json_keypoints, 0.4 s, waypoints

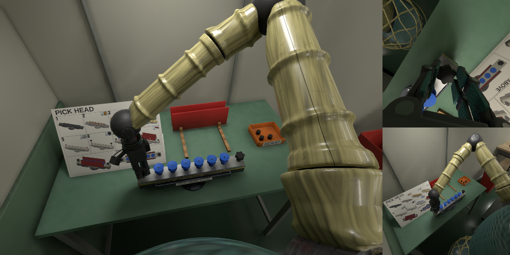R 565 -4 976, 0 1 -100, 99 17 0, 34. Base. Head -22 44. Camera 126 -32 1577, 67 -27 -69, -38 -93 0
{"arm": {"points": [564.8, -4.3, 1096.3, 538.3, -8.1, 976.2, 591.7, 0.9, 976.4]}, "base": [0.0, 0.0, 0.000], "head": [-0.384, 0.768]}

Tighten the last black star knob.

{"arm": {"points": [566.9, -2.5, 1096.1, 558.6, 4.6, 976.1, 574.6, -8.0, 976.0]}}
